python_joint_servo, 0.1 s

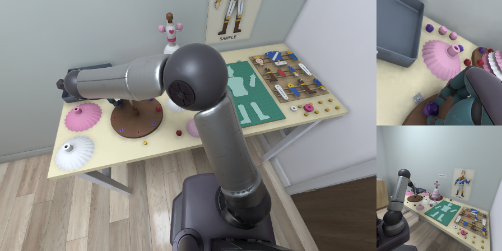R joints -48 35 20 79 -53 64 92, 424 458 37, 0 0 -100, 100 -10 0, 8, tips 16 31 124, 16 62 125, 7 45 64, -10 42 57, -22 42 52. Torso joints 437. Base. Camera 9 158 547, 52 1 -86, 3 -100 0
arm.servo_j([-0.837, 0.614, 0.351, 1.382, -0.921, 1.110, 1.610])
arm.gripper.move(0.008)
arm.move_thumb(0.016, 0.031, 0.124)
arm.move_index(0.016, 0.062, 0.125)
arm.move_middle(0.007, 0.045, 0.064)
arm.move_ring(-0.010, 0.042, 0.057)
arm.move_little(-0.022, 0.042, 0.052)
torso.move(0.437)
base.move(0.000, 0.000, 0.000)

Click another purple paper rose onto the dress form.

arm.servo_j([-0.841, 0.624, 0.344, 1.394, -0.930, 1.093, 1.626])
arm.gripper.move(0.000)
arm.move_thumb(0.017, 0.036, 0.123)
arm.move_index(0.017, 0.057, 0.124)
arm.move_little(-0.021, 0.041, 0.052)
